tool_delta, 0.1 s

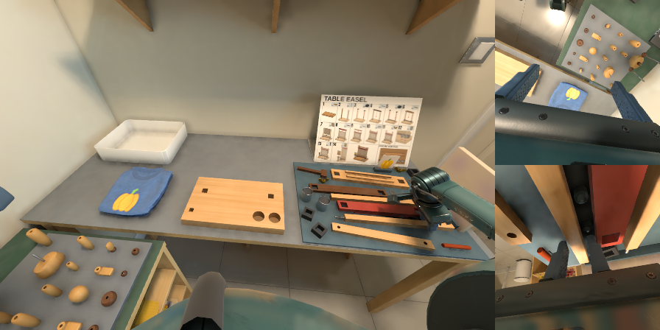R 590 543 335, 49 87 -6, 11 0 99, 29. L -340 166 122, 0 100 0, -99 0 -17, 110. Base. Camera 575, 0 66 75, 100 0 0

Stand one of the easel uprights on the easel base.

R502500508500500500500 L500500500 B500500500
